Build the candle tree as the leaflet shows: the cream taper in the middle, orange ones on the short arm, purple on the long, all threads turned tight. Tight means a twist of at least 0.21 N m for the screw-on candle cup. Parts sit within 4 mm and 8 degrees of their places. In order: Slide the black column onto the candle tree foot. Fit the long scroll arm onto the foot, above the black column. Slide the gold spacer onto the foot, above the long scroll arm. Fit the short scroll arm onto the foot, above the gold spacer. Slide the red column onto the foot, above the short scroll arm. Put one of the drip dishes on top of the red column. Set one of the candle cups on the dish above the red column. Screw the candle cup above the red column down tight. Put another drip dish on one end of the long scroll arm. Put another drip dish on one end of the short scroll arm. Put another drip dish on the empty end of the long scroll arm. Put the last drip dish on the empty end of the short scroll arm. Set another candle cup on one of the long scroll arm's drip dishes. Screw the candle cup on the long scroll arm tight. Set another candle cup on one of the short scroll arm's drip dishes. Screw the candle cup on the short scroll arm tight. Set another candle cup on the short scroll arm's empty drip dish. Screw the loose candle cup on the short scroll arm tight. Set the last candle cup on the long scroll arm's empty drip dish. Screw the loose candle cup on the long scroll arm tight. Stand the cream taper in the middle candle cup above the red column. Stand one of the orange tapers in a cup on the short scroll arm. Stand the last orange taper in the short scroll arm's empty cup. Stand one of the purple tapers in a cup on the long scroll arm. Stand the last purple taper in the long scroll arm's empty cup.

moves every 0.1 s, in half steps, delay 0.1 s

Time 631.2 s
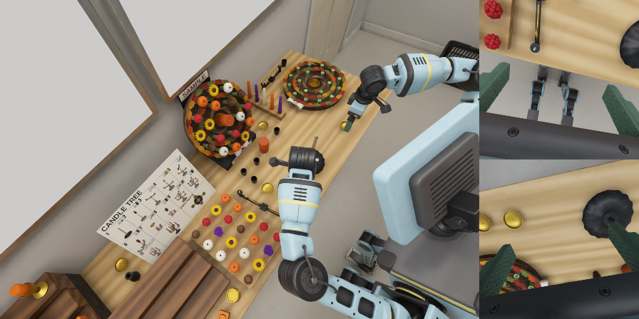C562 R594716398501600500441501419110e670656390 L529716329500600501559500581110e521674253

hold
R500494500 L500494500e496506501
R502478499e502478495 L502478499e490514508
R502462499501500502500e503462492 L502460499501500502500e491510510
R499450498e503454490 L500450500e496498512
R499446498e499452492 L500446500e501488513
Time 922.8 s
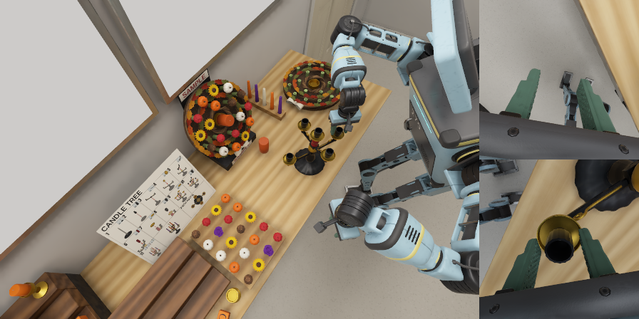C562 R585738398501600498401501489046e591674477 L557714291499600500487500599044e622680255

R501502502502500499500
hold
R500500500
hold
R499500498
R499500498501498502460
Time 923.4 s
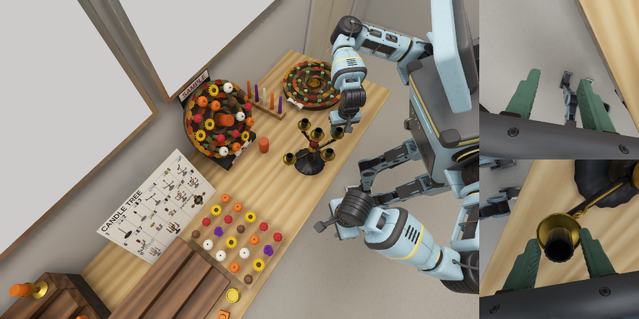C562 R585738398501600500401501489046e590673475 L557714292499600500487500599044e622680255

R499500498501498502460
R502500499500500500460
R500500500500500500469
hold
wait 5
R500500500500546500500e500490500
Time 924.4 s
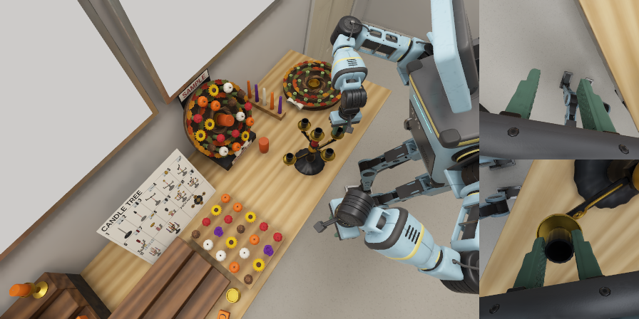C562 R585738398500600500401500488030e590673474 L557714292499600500487500599044e622680255

R500500500500594500500
R500500500500608500500e504482500
R500500500500608500500
R502500499500608500500
R502500499500610500500e504482494
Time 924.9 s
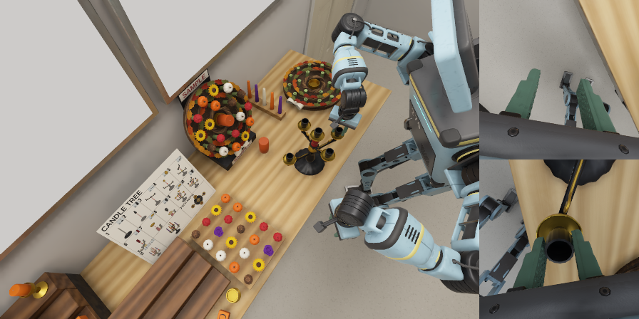C562 R585738398500600500420500560030e591669474 L557714292499600500487500599044e622680255

R502500499500610500500
R502500499500610500500
R503500497500610500500e505480496
R503500497500610500500
R503500497500608500500
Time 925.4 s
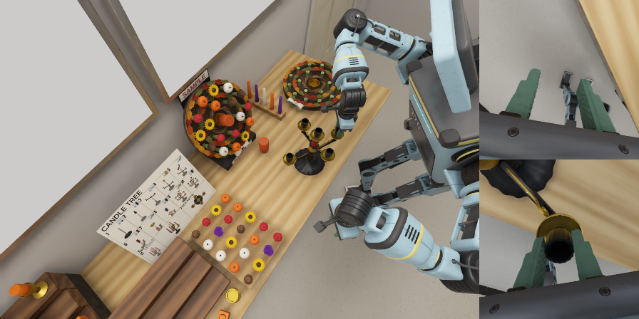C562 R585738398500600500511500599030e592665473 L557714292499600500487500599044e622680255

R503500497500608500500e507474491
R502500495500608500500
R502500495500602500500
R502500495499564498500
hold
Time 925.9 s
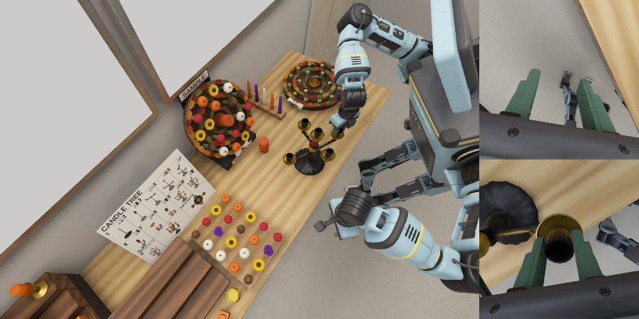C562 R585738398500600500593500537030e594658471 L557714292499600500487500599044e622680255

hold
hold
R499500498500500500500
hold
hold
hold
R500500500500500500500
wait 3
R500500500500500500513
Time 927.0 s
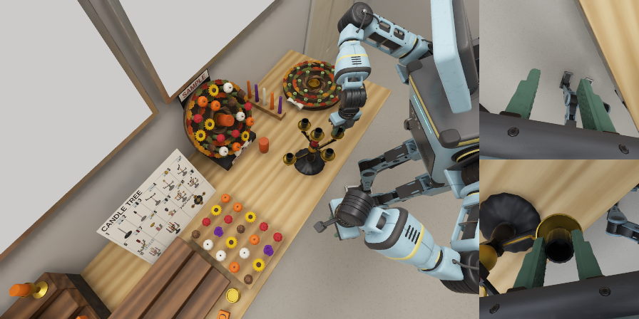C562 R585738398500600500594500533030e594658471 L557714291499600500487500599044e622680255

hold
hold
hold
R500500500500488500500
R501500497500448500500
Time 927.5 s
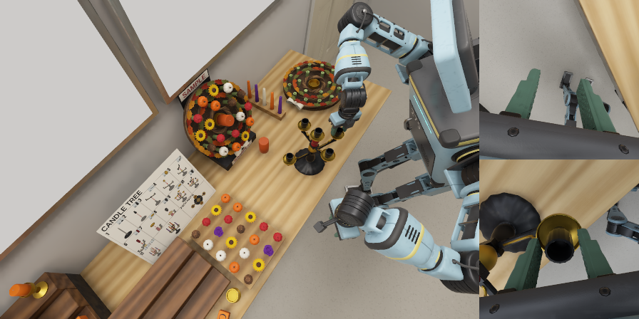C562 R585738398500600500594500534043e594658471 L557714292499600500487500599044e622680255

R500500496500412500500
R499500496498398501500
R500500500500396500500e495516504
R500500500500396500500
R500500500500394500500
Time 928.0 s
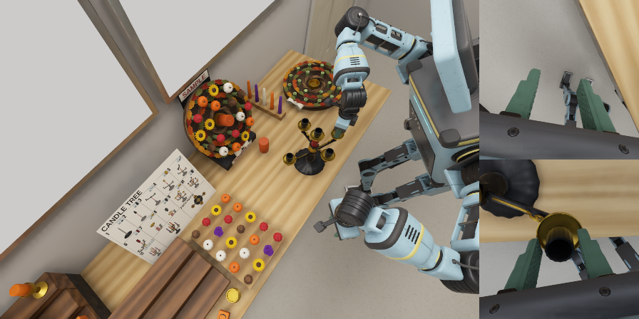C562 R585738398500600500537500593043e592663472 L557714292499600500487500599044e622680255

R500500500500394500500e495518504
R500500500500396500500
R500500500500396500500
R501502502500394500500e497514503
R500500500500394500500
